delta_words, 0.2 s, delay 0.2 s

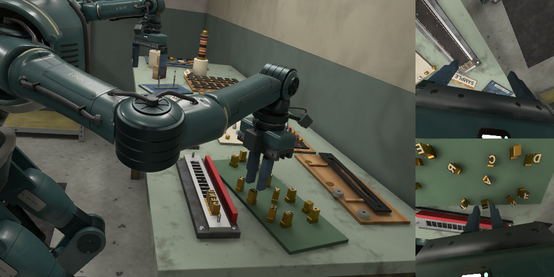R 149 340 667, 0 100 0, 59 0 -81, 22. L -173 268 1277, -1 100 0, -83 0 56, 110. Base. Camera 1201, 5 36 93, 99 -14 0

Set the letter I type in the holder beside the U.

R down 5 away 1 tipaway 0 L right 0 B500500500
